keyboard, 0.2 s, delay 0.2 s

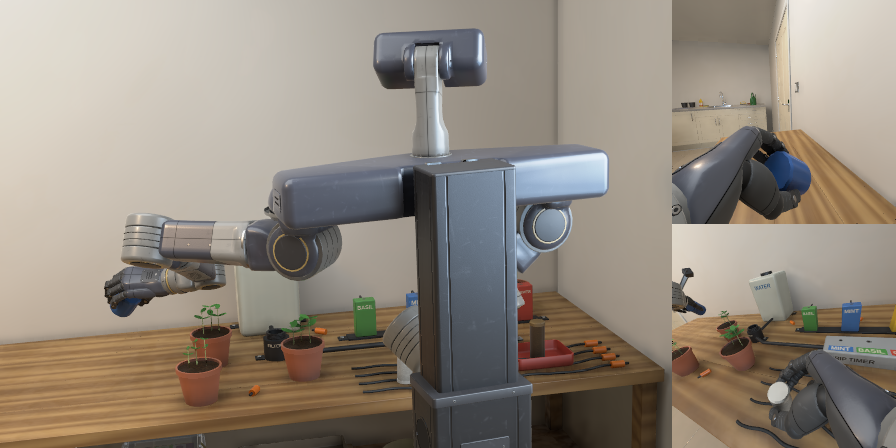R 111 677 1859, -74 64 -20, -26 0 97, 27, tips 15 24 124, 24 65 125, 6 67 125, -10 40 64, -21 39 57. L -489 581 2006, -50 66 56, 86 45 23, 47, tips 15 -17 124, 22 -78 125, 3 -79 126, -13 -71 121, -28 -73 109. Base. Camera 754, -1 21 98, 100 5 0

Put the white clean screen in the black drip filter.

R> a11 r33 w23 q1 x15 middle 0 -2 0 ring 0 0 -2 little 0 1 -1 L> x15
